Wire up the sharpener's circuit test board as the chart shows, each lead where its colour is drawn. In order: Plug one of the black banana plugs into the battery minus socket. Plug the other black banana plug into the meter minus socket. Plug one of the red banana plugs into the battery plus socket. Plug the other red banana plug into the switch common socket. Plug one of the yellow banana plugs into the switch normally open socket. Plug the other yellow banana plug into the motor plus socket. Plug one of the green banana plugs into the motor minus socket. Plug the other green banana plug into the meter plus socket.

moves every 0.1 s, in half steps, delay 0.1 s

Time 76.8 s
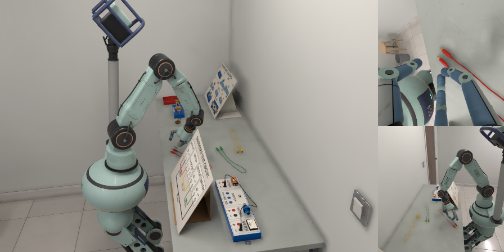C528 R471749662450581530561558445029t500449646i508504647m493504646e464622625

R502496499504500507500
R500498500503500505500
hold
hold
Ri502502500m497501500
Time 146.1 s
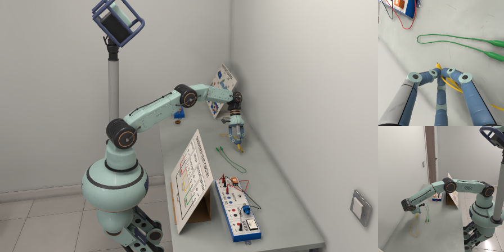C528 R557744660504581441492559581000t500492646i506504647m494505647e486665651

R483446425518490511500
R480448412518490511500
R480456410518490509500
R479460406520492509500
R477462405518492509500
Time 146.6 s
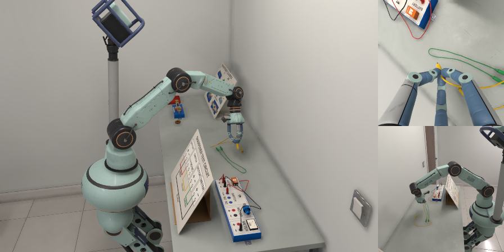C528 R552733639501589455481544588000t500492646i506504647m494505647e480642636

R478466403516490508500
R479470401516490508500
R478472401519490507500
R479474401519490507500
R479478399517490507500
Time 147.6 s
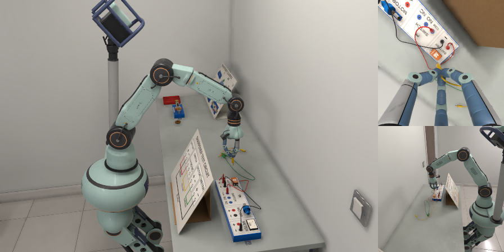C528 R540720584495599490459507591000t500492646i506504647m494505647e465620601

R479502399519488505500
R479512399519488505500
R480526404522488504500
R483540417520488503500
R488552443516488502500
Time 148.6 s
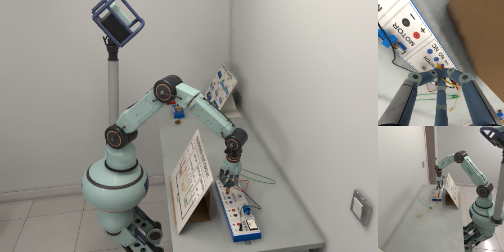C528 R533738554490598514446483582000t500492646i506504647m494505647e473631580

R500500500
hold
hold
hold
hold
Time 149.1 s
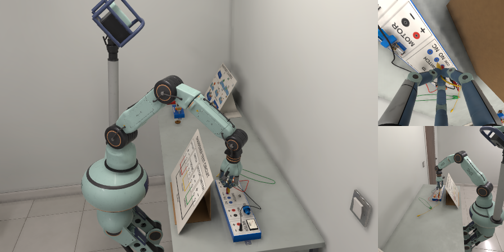C528 R533738554490599514446483582000t500492646i506504647m494505647e473631580

hold
hold
hold
hold
hold
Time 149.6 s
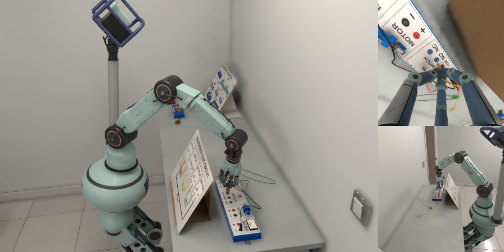C528 R533738554490599514446483582000t500492646i506504647m494505647e473631580

hold
hold
hold
hold
hold
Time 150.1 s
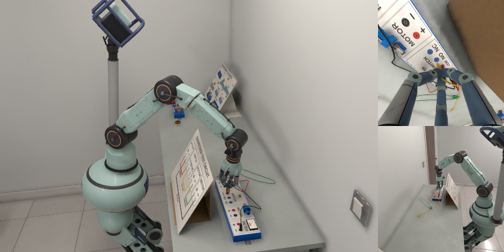C528 R533738554490599514446483582000t500492646i506504647m494505647e473631580

hold
hold
hold
hold
R501502498
R499508498
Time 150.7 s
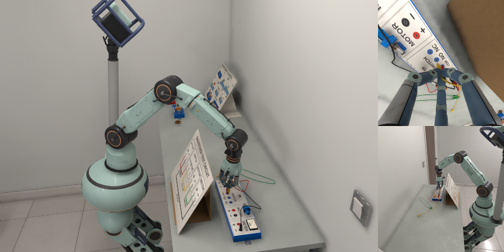C528 R533738554490599514446483582000t500492646i506504647m494505647e473632580

R499510496
R499510496
R499510498
R499510502
R501510502
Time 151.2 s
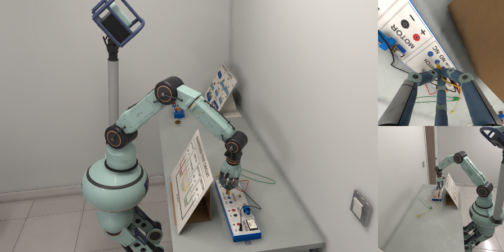C528 R533740553490598514446483582000t500492646i506504647m494505647e474633579

R503508505
R501506504
R501506504
R501508504
R501508504
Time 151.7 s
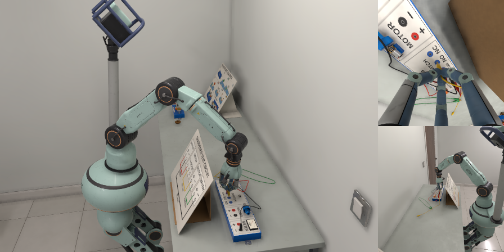C528 R533742554490599514446483582000t500492646i506504647m494505647e475633579

R503506505
R503506505
R501506504
R501508504
R500500500
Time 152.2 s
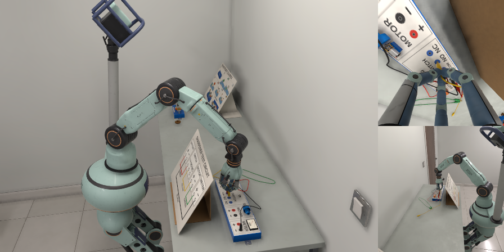C528 R534744555490599514446483582000t500492646i506505647m494505647e475634580

hold
hold
hold
hold
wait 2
R501502498497500497500
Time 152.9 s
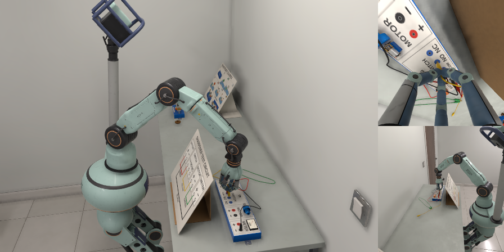C528 R534744555490599514446483582000t500492646i506505647m494505647e475634580

R501502498489500493500
R499502498486500490500
R501502498484500490500
R501504498489500493500
R501506498495500497500
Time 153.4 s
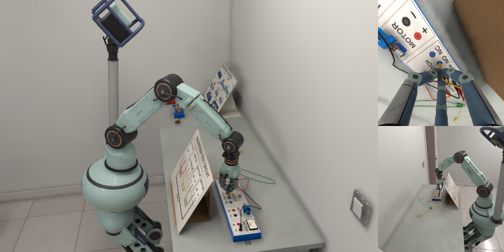C528 R534744554497600504445495583000t500492646i506504647m494505647e472630583

R501508498
R500508500
R500510500
R502508501
R500508500
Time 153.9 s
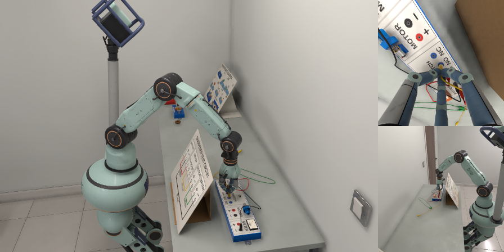C528 R534745554498600503445497583000t500492646i506505647m494505647e472630583

R500510500
R500510500
R500512500
R500514500
R500514500
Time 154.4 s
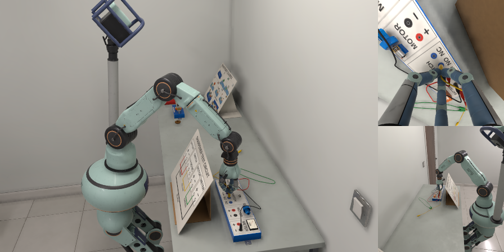C528 R534745554499600502445497583000t500492646i506505646m494505646e473630583

R500514500
R500516500
R500518500
R500520500
R500520500
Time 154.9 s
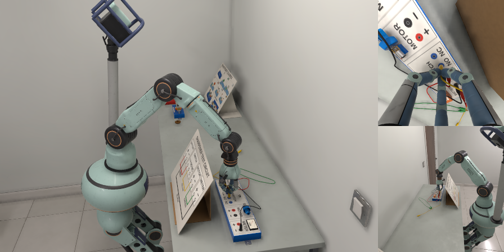C528 R534746554499600502445497583000t500493646i506505646m494506646e473630583

R500520500
R500522500
R500518500
R500522500
R500526500
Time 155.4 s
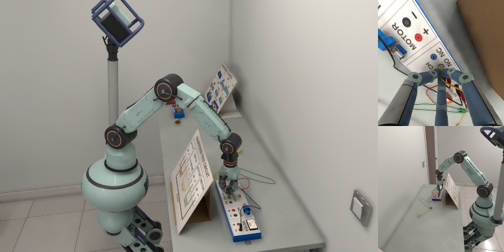C528 R534747554499600502445497583000t500493646i506505646m494506646e473631583

R502500499
hold
hold
R500504500
R500504500
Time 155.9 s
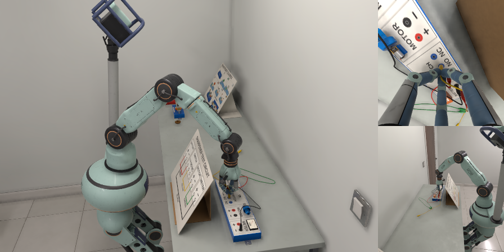C528 R534747554498600503445497583000t500492646i506505646m494506646e473631583

hold
hold
R500506500
R500508500
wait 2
R500504500
R500500500
R500498500
R500496500
hold
R501496498
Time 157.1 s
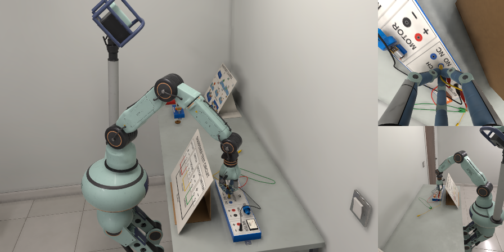C528 R534747554498600503445497583000t500492646i506504646m494506647e473630583

hold
hold
Rt500497500i503501500m497501500
hold
Rt500497500m497501500
Rt500496500i502502500m497502500
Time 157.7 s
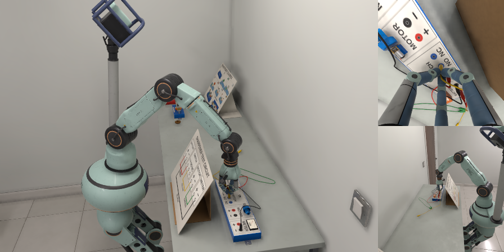C528 R534746554498600503445497583004t500490646i508505646m491507647e473630583

Rt500496500i502502500
Rt500496500i503501500m497501500
Rt500496500i503501500m497501500
Rt500496500i503501500m497501500
Rt500496499i503502500m497501500
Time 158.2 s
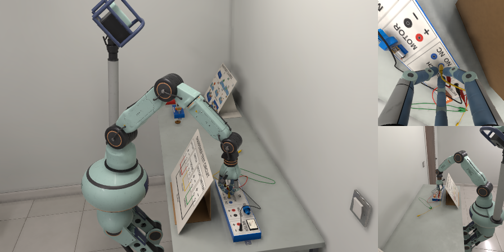C528 R534746554498600503445497583013t500484646i511507646m488508646e473630583

Rt500496499i503501500
Rt500495500
Rt500494501
R499496502t500493501
R499472502t500493501
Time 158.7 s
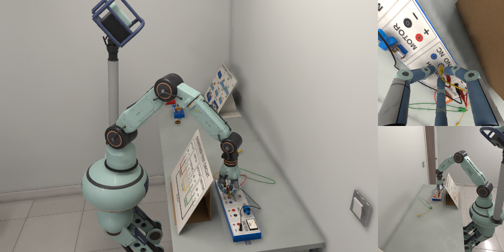C528 R534746554498600503445497583021t500478646i514508646m486509646e473630583

R502446501500502500500t500493501m499500500
R509442504500516500500t500493500
R516452508499530502500t500493500
R521462514499534502500t500493500
R520470518500536500500t500493500
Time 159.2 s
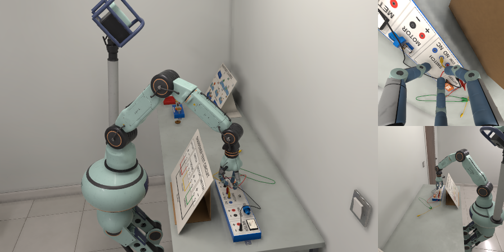C528 R536735555498600503455497589029t500467647i515508646m485509646e469627585

R517474521500536500500t500493500
R517474523499536502500t500493500
R516476525499536502500t500493500
R516478527500536500500t500493500
R513480528500536500500t500494499
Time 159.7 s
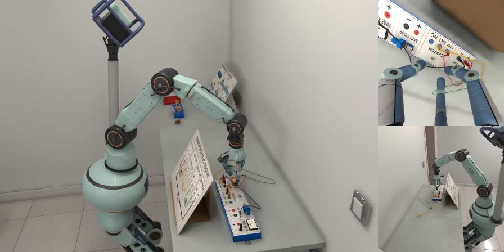C528 R541727561498600502488497599036t500456647i515508646m485509646e469626588

R513482528499536502500
R513484528499536502500t500498500
R513486530500536500500
R512486532500536500500
R512486532499536502500
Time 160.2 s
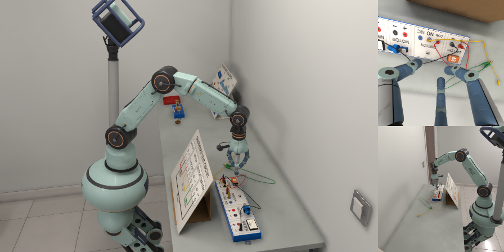C528 R545722570499600502526498597040t500450647i515508646m485509646e469624592

R512488532499536502500
R512490532500536500500
R512490532500536500500
R510490532500536500500
R510490534500536500500
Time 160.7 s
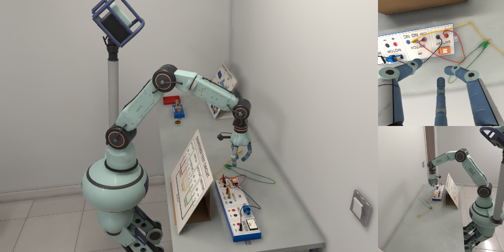C528 R548718579499600502558499582040t500450647i515508646m485509646e470624596

R510492534500536500500
R509492536499536502500
R509494536499534502500
R510494534500536500500
R510494534500536500500
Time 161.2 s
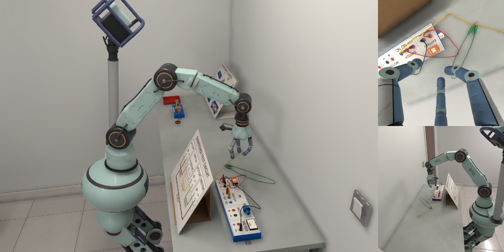C528 R551716588498600502582500558040t500450647i515508646m485509646e470625600

R510494534500536500500
R509498536500536500500
R507498535500536500500
R507498535499536502500
R507498535499536502500
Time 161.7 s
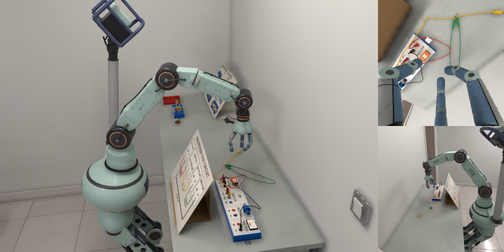C528 R553715597499600502595500530040t500450647i515508646m485509646e471625602

R509498536500536500500
R507498535500536500500
R507500535500536500500
R507502535500536500500
R507502535500536500500
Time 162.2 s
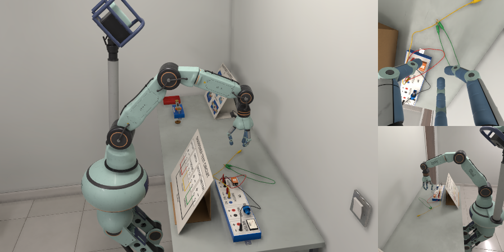C528 R555715607499600502600501492040t500450647i515508646m485509646e473626607

R507500535500536500500
R505502535498536499500
R505504535500536500500
R507504535500536500500
R505504535500536500500
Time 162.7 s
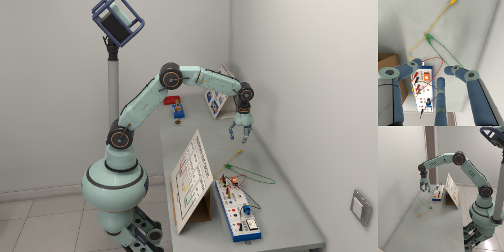C528 R557715616499600501592501462040t500450647i515508646m485509646e474628610

R503506534500536500500
R505506535500536500500
R505506535500536500500
R505508535500536500500
R503510534500536500500
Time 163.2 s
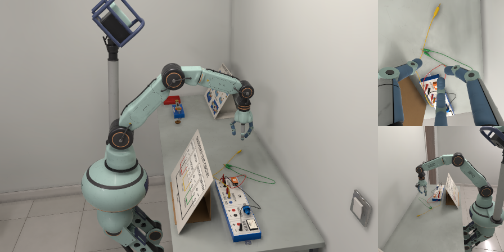C528 R558717627499600501571501430040t500450647i515508646m485509646e476630615

R503510534500536500500
R502508532500534500500
R501506519500520500500
R501502504500506500500
hold
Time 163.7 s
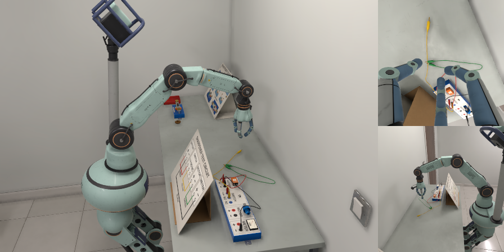C528 R559719634499600501551501414040t500450647i515508646m485509646e477632617

R500500500
R499502502500502500500
R500506515500516500500
R501510527500528500500
R502514532500534500500
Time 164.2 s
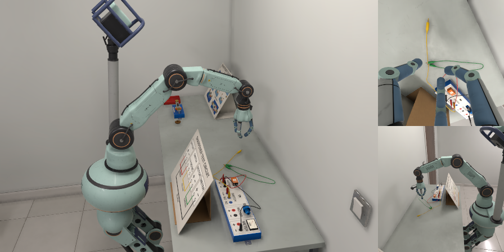C528 R559720636499600501543501410040t500450647i515508646m485509646e478633619

R502514532498538499500
R502516532498538499500
R500518531500536500500
R501518529500534500500
R501520529500534500500
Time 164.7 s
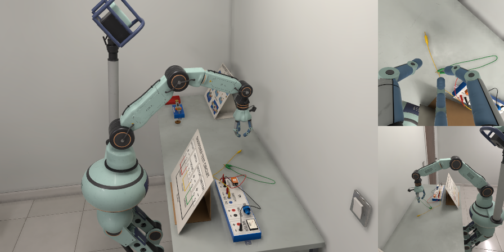C528 R559725644499600500510500401040t500450647i515508646m485509646e480636623

R499524529500536500500
R497524526500536500500
R495526526500536500500
R496530524500536500500
R494532523501536498500
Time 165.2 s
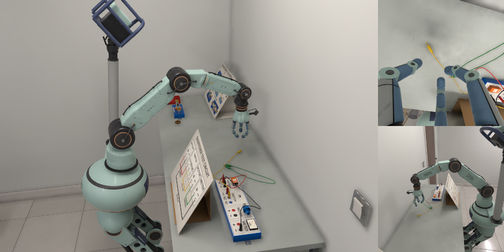C528 R559731652499600500476500403040t500450647i515508646m485509646e481639627

R492536521501536498500
R493540519500536500500
R490546516500536500500
R486552513498534499500
R485552509500532500500
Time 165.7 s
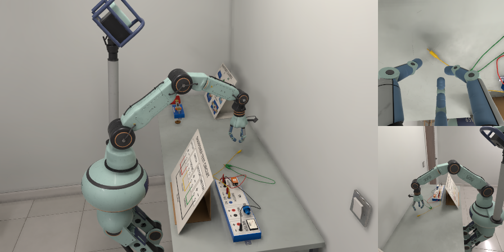C528 R557741657499600500447500415040t500450647i515508646m485509646e482641629

R488552505500522500500
R496544501500510500500
R498526499
hold
hold
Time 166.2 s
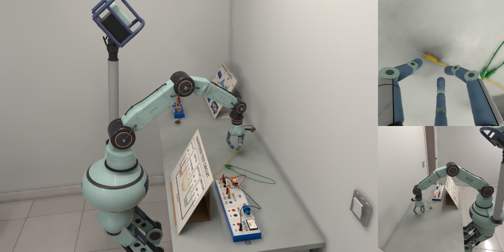C528 R554753658499600500434500425040t500450647i515508646m485509646e485645631

hold
hold
R502502501
R502506501500502500500
R502510501
R502512501
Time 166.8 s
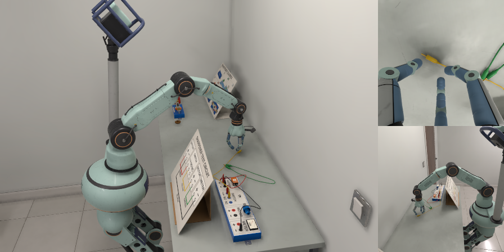C528 R554754658499600500433500426040t500450647i515508646m485509646e485646631

R502512501
R502510501
R502510501
R502512499498502499500
R502512499
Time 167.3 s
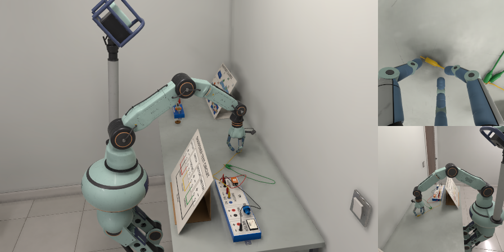C528 R555757658499600500433499426040t500450647i515508646m485509646e486648631

R502512501
R500512500
R500510500
R500508500
R500508500
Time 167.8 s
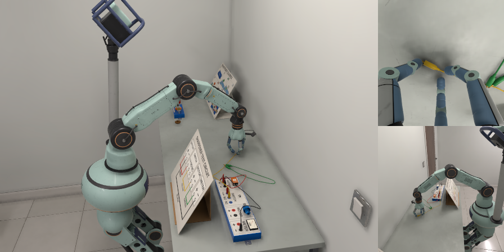C528 R555760658500600499432499426040t500450647i515508646m485509646e487650632

R500508500
R500506500
R500506500
R500506500
R500508500t500499499
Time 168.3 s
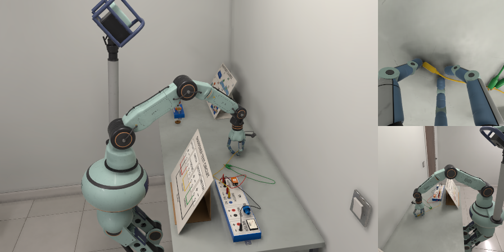C528 R555762658500600499432499426040t500450647i515508646m485509646e488651632

R500500500
Rt500499500
Rt500499501
R500500500500500500500t500500501
Rt500501501
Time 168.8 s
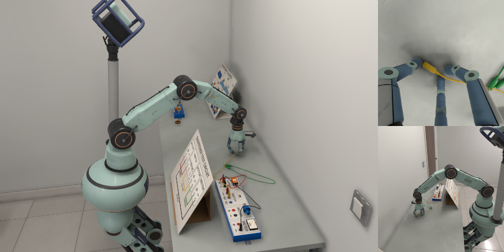C528 R555762658500600499432499426041t500449647i515508646m485509646e487650632

hold
Rt500502500
R500502500
R500504500
hold
Rt500500499
Rt500499499
hold
Rt500499500i497499500m503499500
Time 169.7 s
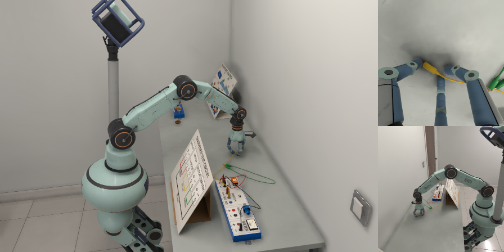C528 R555762658500600500432500426040t500449646i514508646m485508646e488650632

Rt500499501
Rt500501501
Rt500503502i498498500m502498500
Ri498498500m502498500
Ri498498500m502498500
Rt500501500i497499500m503499500
Rt500500499i497499500m503499500
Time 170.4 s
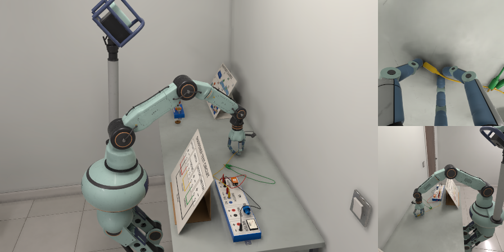C528 R555762658500600500432500426034t500450648i511506646m489506647e487650632

Rt500499498i497499500m503499500
Rt500498498m503498500
Rt500498498
Rt500498499m501499500
Rt500499501
R500498500503500497500t500502502
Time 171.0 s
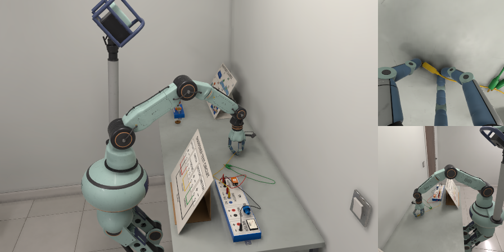C528 R555762658500600500432500426030t500448645i508505647m493504647e488651632

R499488498511500490500t500502502
R495478497519500482500t500502502
R493472494525500478500t500501501
R493474494527500476500t500500499
R493478494527500476500t500499499
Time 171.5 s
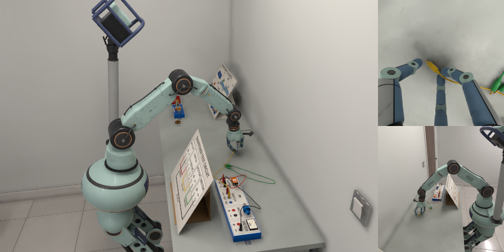C528 R554757657516597517434523428029t500450647i508505647m493504647e481639626

R493478494527500476500
R493480494526500478500
R494482492525500478500
R495486495522500481500
R497486495519500482500
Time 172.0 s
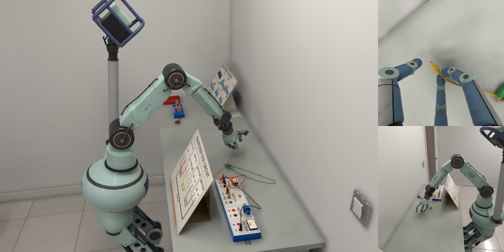C528 R553751656535586538441551437029t500449647i508505647m493504647e476631619

R497490497516498486500
R499490496511500489500
R501494496508500492500
R501496498505500495500
hold
